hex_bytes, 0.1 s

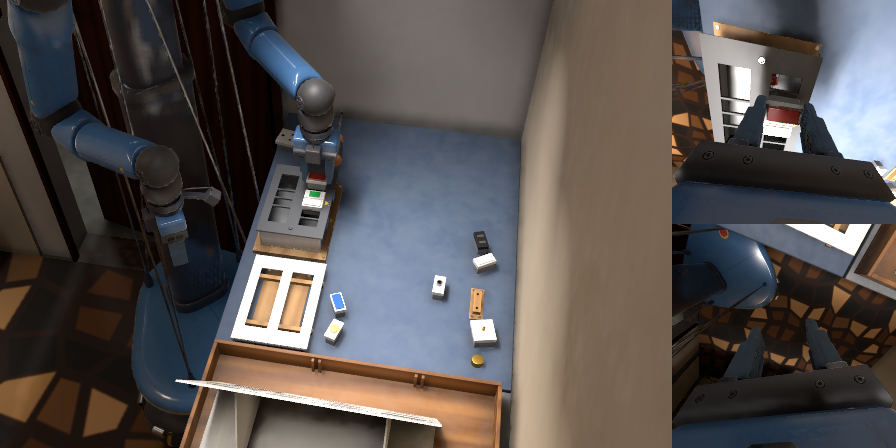R -313 1224 1013, 0 100 0, 34 0 -94, 53. L -41 1282 1271, 0 100 0, 98 0 -18, 44. Base. Camera 2214, 0 75 66, 100 0 0

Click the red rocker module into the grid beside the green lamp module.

8008008008008008007038017FF819800800800A20800800800
